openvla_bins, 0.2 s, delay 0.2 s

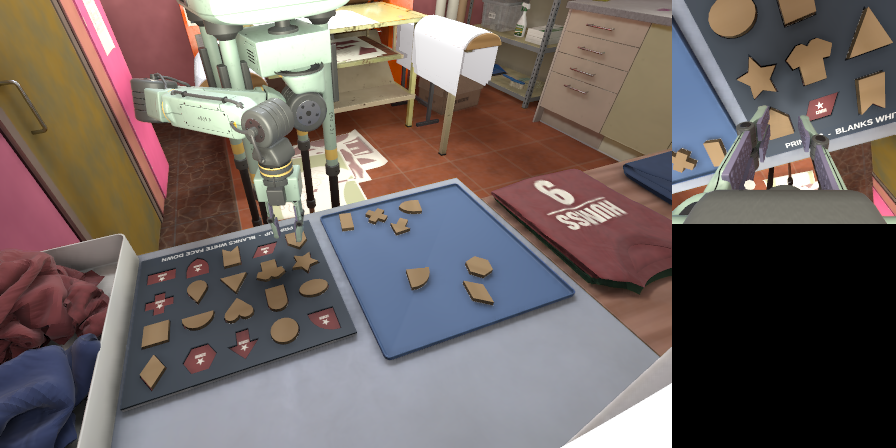R -106 12 755, 5 76 64, -100 2 5, 37. Base. Camera 558, -5 -76 -65

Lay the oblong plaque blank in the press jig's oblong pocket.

162 114 146 127 121 122 78 128 128 128
